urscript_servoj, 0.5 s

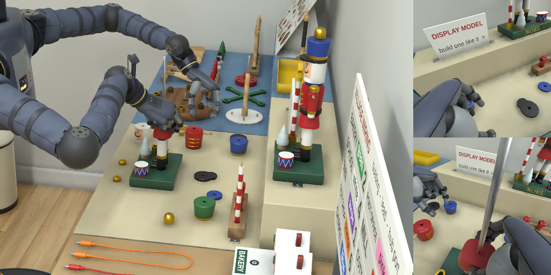R joints 74 31 -78 120 42 -76 102, 502 22 158, 3 47 -88, 100 -7 -1, 41, tips 15 18 124, 23 73 125, 6 75 126, -10 43 56, -22 42 51. L joints 84 54 -89 99 77 -44 51, 606 170 142, -5 -43 -90, -99 10 0, 27, tips 15 -18 124, 15 -76 125, 6 -44 74, -10 -40 66, -21 -39 59. Torso joints 649. Base. Camera 668 -1728 953, -2 90 -42, 100 5 5
servoj([1.2916, 0.5419, -1.3556, 2.0952, 0.7256, -1.3337, 1.7744]) # right
rq_move(147) # right
set_thumb([0.015, 0.018, 0.124]) # right
set_index([0.023, 0.073, 0.125]) # right
set_middle([0.006, 0.075, 0.126]) # right
set_ring([-0.010, 0.043, 0.056]) # right
set_little([-0.022, 0.042, 0.051]) # right
servoj([1.4714, 0.9477, -1.5533, 1.7242, 1.3520, -0.7617, 0.8937]) # left
rq_move(183) # left
set_thumb([0.015, -0.018, 0.124]) # left
set_index([0.015, -0.076, 0.125]) # left
set_middle([0.006, -0.044, 0.074]) # left
set_ring([-0.010, -0.040, 0.066]) # left
set_little([-0.021, -0.039, 0.059]) # left
set_torso([0.649])
set_base([0.000, 0.000, 0.0000])

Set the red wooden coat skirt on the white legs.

servoj([1.2734, 0.5424, -1.3649, 2.0889, 0.7043, -1.3214, 1.7749]) # right
rq_move(186) # right
set_thumb([0.016, 0.039, 0.120]) # right
set_index([0.022, 0.063, 0.123]) # right
set_middle([0.006, 0.064, 0.123]) # right
set_ring([-0.010, 0.042, 0.056]) # right
set_little([-0.022, 0.041, 0.052]) # right
servoj([1.4711, 0.9470, -1.5534, 1.7222, 1.3532, -0.7612, 0.8921]) # left
set_index([0.015, -0.075, 0.125]) # left
set_middle([0.006, -0.044, 0.073]) # left
